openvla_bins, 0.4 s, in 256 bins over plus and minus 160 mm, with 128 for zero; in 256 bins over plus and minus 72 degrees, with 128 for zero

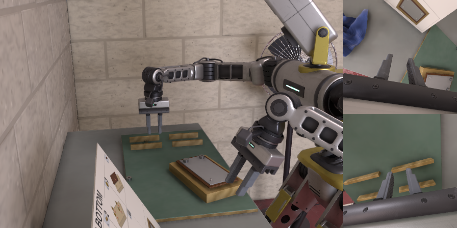R -63 61 1432, 2 95 30, -99 5 -10, 28. L 147 159 866, -41 84 35, -44 -52 73, 33. Base. Camera 585, -2 -95 -31

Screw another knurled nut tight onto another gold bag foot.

102 124 179 128 124 126 72 128 128 128 128 128 128 77 128 128 128
